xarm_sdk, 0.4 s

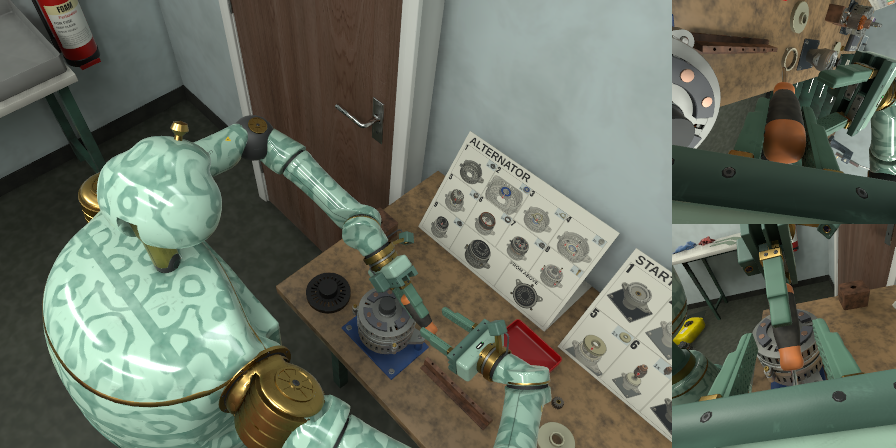R 415 -217 228, -4 97 -24, 100 4 1, 55. L 412 -166 213, 0 -82 -57, -1 -57 82, 29. Base. Camera -71 -521 1283, 38 47 -80, 76 -65 -3
right.set_servo_cartesian([415.0, -217.3, 228.3, 178.6, -75.9, 93.8])
right.set_gripper_position(424)
left.set_servo_cartesian([412.4, -166.1, 212.8, 124.5, -0.3, -0.1])
left.set_gripper_position(224)
base.move(0.0, 0.0, 0.0)

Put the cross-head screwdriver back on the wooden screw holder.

right.set_servo_cartesian([411.1, -193.7, 215.0, 175.9, -76.0, 96.0])
left.set_servo_cartesian([412.4, -165.9, 213.0, 124.4, -0.3, -0.1])
left.set_gripper_position(1)
